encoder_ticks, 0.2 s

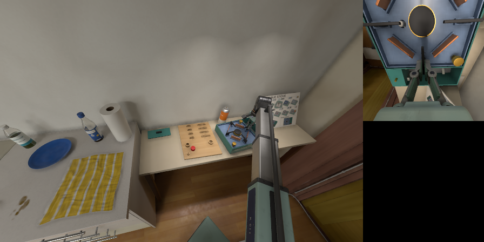R joints -25 94 191 191 0 -94 51, 812 348 115, -1 0 -100, 45 89 0, 4. Torso joints 596. Base. Camera 10 230 789, 48 53 -70, 74 -67 0
1769,3116,191,191,2049,976,2631,4,596,0,0,2048

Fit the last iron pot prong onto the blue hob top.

1767,3113,190,190,2047,979,2632,0,596,0,0,2048
